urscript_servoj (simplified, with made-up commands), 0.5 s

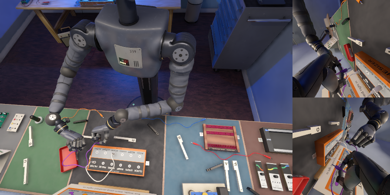R joints 11 40 -18 92 101 -49 -141, 559 -209 134, 83 30 -47, -34 94 0, 0, tips 19 35 106, 19 55 108, 7 45 62, -10 43 56, -22 41 51. L joints 16 7 -55 103 -2 -43 -53, 491 -114 137, 87 -3 -48, 7 100 6, 0, tips 18 -35 106, 20 -55 108, 7 -45 63, -10 -42 56, -22 -41 51. Torso joints 843. Base. Camera 541 228 944, -43 -18 -88, -26 96 -6
right: servoj([0.1887, 0.6968, -0.3180, 1.6067, 1.7610, -0.8610, -2.4632])
right: rq_move(254)
right: set_thumb([0.019, 0.035, 0.106])
right: set_index([0.019, 0.055, 0.108])
right: set_middle([0.007, 0.045, 0.062])
right: set_ring([-0.010, 0.043, 0.056])
right: set_little([-0.022, 0.041, 0.051])
left: servoj([0.2717, 0.1253, -0.9583, 1.7937, -0.0413, -0.7458, -0.9292])
left: rq_move(255)
left: set_thumb([0.018, -0.035, 0.106])
left: set_index([0.020, -0.055, 0.108])
left: set_middle([0.007, -0.045, 0.063])
left: set_ring([-0.010, -0.042, 0.056])
left: set_little([-0.022, -0.041, 0.051])
set_torso([0.843])
set_base([0.000, 0.000, 0.0000])

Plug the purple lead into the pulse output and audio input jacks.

right: set_thumb([0.019, 0.041, 0.103])
right: set_index([0.020, 0.049, 0.104])
right: set_middle([0.007, 0.045, 0.063])
right: set_ring([-0.011, 0.043, 0.056])
right: set_little([-0.021, 0.041, 0.052])
left: servoj([0.2179, 0.0932, -0.9234, 1.7051, -0.1301, -0.6507, -0.8855])
left: set_thumb([0.018, -0.043, 0.103])
left: set_index([0.020, -0.047, 0.104])
left: set_middle([0.007, -0.045, 0.062])
left: set_little([-0.022, -0.042, 0.051])
set_base([0.000, 0.000, 0.0001])
